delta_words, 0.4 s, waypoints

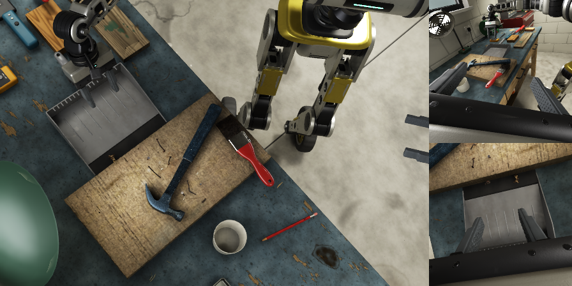R -116 1175 555, 28 91 -31, -75 0 -66, 60. L 585 1018 423, -93 21 28, 35 40 85, 110. Camera 1330, 13 93 35, 99 -14 0

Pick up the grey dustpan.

R left 85 down 42 away 96 tipaway 1 tipleft 1 L right 0
